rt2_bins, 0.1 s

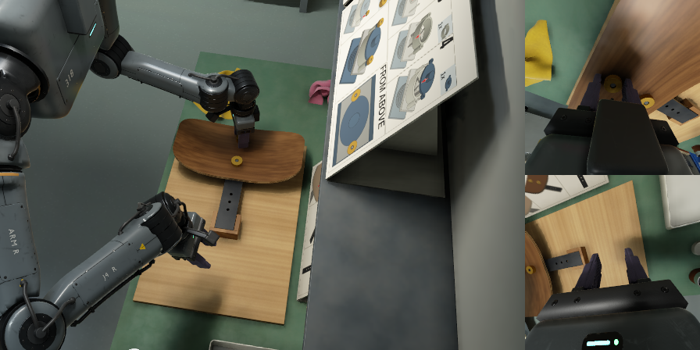R 354 -186 186, 40 11 -91, -6 -99 -14, 44. L 364 241 84, -1 0 -100, 38 -92 0, 40. Base. Camera 516 -752 1349, -5 57 -82, 99 15 5

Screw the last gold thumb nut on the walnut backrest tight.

0 128 128 128 128 128 128 137 128 128 129 129 128 174 145 128 128 128
